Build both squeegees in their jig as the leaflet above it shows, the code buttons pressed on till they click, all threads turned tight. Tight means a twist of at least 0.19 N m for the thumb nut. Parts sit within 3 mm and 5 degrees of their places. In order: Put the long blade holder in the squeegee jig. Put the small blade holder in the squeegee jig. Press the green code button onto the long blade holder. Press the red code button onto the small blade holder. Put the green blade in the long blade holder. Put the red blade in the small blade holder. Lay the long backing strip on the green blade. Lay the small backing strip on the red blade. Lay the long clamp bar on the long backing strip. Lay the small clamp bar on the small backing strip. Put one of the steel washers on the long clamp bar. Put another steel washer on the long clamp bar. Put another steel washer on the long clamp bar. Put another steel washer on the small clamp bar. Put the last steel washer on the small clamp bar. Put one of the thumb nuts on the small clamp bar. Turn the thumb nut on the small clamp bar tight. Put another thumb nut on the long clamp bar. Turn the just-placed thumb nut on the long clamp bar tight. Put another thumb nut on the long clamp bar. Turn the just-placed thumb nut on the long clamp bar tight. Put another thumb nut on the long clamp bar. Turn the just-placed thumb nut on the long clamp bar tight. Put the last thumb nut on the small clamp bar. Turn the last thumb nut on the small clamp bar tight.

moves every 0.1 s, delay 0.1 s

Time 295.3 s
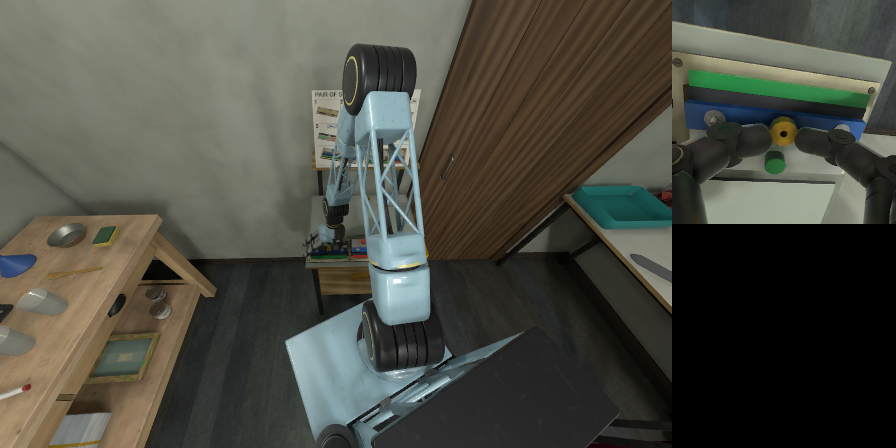C551 R496723393489599498402489486017t500478658i530610669m500519661r470610669e525543372

R500500500500550500500i500492505m500488493r500492504
R500500500500550500500t500507497
R500500500500550499500t500506497m500489494r500496502
R500500500500550499500r500495502
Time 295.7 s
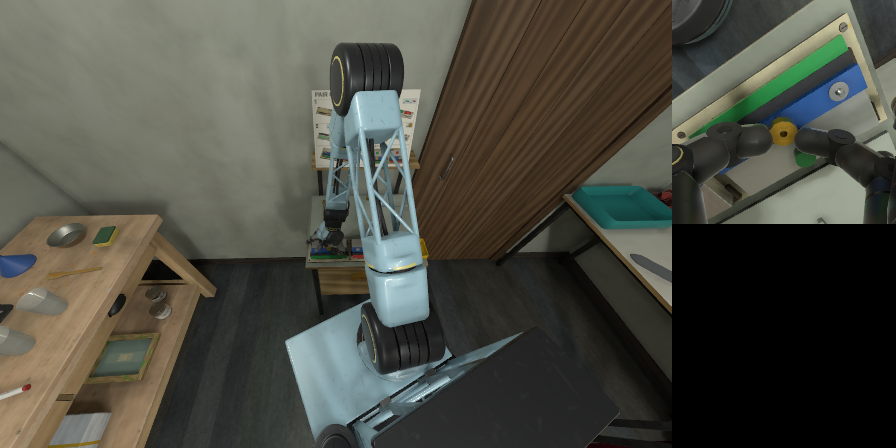C551 R497723394491599507423488562017t500478658i530600675m500519661r470599674e518541370

R500500500500550500500
R500500500500550500500
R500500500500548500500
R499500500500543499500
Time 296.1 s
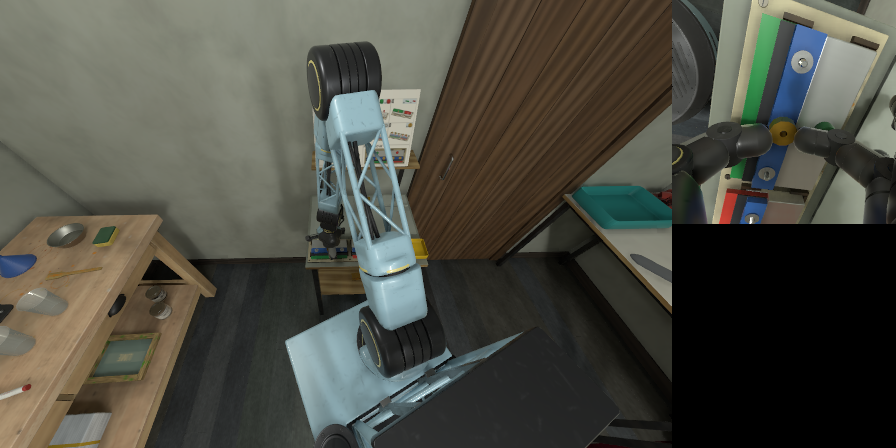C551 R497723393498599511484489598017t500478658i530599675m500518661r470595676e508541366

R499500500500539499500
R499500500500535499500e457504482
R499500500500533500500
R499500500500531500500
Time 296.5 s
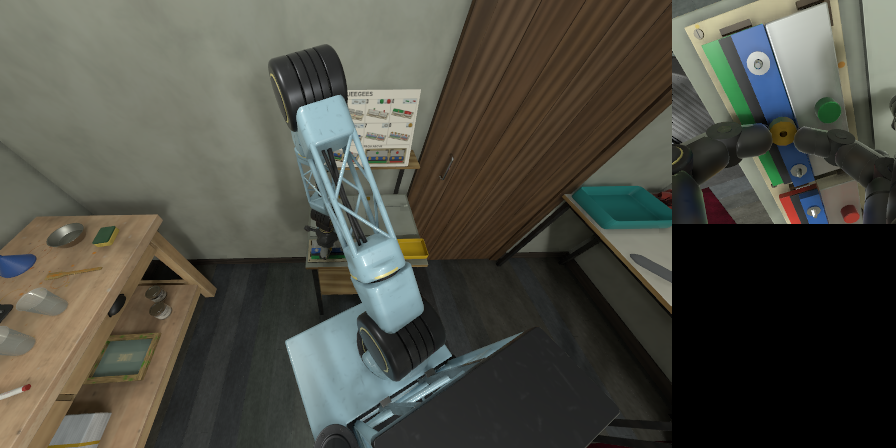C551 R497723393504599510538489592017t500478658i530599675m500518661r470595676e493541360

R499500500500531499500e450512476
R499500500500531499500e446515473
R499500500500531499500
R500500500500533499500
